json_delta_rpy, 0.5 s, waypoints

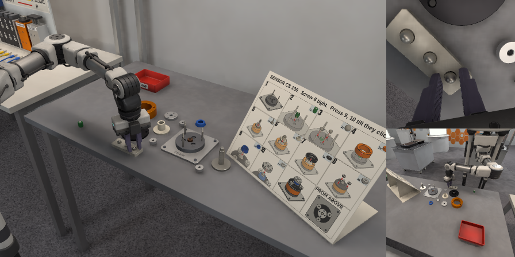R 541 -268 24, 0 0 -100, 87 -49 0, 22. Base. Camera -76 -910 693, 69 46 -57, 55 -83 0

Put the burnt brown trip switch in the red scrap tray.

{"arm": {"position": {"x": 23.7, "y": -24.9, "z": 45.8}, "rotation": {"roll": 0.0, "pitch": 0.1, "yaw": 22.1}, "grip": 0.26}, "base": {"forward": -0.1, "left": 0.1, "turn_left": 0.0}}
